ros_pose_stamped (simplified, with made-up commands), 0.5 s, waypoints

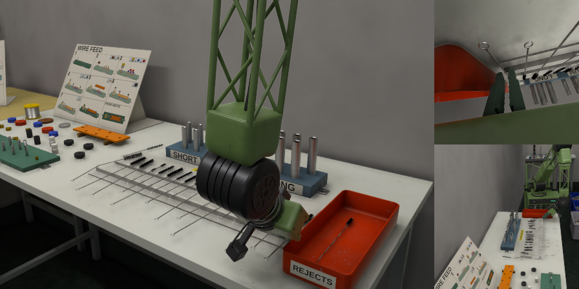R 593 -23 799, -11 -70 -71, 99 -16 0, 10. Base. Camera 401 610 1206, 45 -83 -33, -88 -47 -1
pose: {position: {x: 0.5933, y: -0.0234, z: 0.7990}, orientation: {x: 0.702, y: 0.601, z: -0.291, w: 0.246}}
gripper: {position: 0.0100}
base: {forward: 0.0000, left: 0.0000, turn_left: 0.000}

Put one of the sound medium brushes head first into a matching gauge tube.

pose: {position: {x: 0.5931, y: -0.0226, z: 0.7905}, orientation: {x: 0.702, y: 0.601, z: -0.290, w: 0.249}}
gripper: {position: 0.0000}
base: {forward: 0.0002, left: -0.0001, turn_left: 0.000}
